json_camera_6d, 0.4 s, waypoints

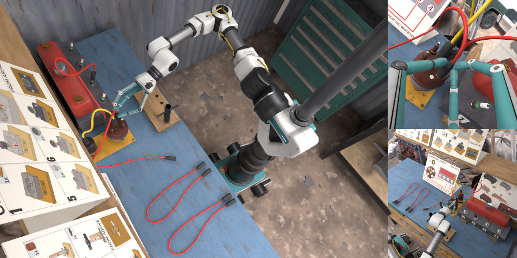R -312 -67 1123, -70 71 1, -71 -70 9, 8, tips 0 -17 199, 4 5 195, -4 6 196. Camera 1218, 13 -38 -91
{"arm": {"position": [-0.312, -0.067, 1.123], "rotation": [-0.069, -0.056, -0.996, -0.707, -0.702, 0.088], "gripper": 0.008, "thumb": [0.000, -0.017, 0.199], "index": [0.004, 0.005, 0.195], "middle": [-0.004, 0.006, 0.196]}}

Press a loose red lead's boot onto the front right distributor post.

{"arm": {"position": [-0.313, -0.070, 1.120], "rotation": [-0.072, -0.047, -0.996, -0.706, -0.703, 0.084], "gripper": 0.035, "thumb": [0.000, 0.017, 0.185], "index": [-0.024, -0.014, 0.180], "middle": [0.024, -0.014, 0.178]}}
